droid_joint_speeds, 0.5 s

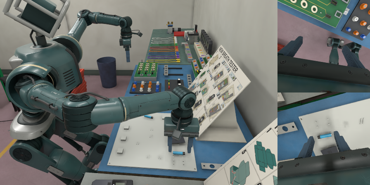R joints 100 48 -107 71 -81 84 -59, 555 -360 38, 0 0 -100, -98 18 0, 55. L joints -26 117 34 112 114 -86 35, 388 343 145, 0 0 -100, 0 -100 0, 110. Torso joints 270. Base. Camera 403 -881 567, 3 87 -49, 100 -6 -5

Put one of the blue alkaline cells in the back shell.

[-0.03, -0.03, 0.00, 0.00, -0.01, -0.03, 0.03, 0.50, 0.00, 0.00, 0.00, 0.00, 0.00, 0.00, 0.00, 0.00, 0.000, 0.000, 0.000, 0.000]
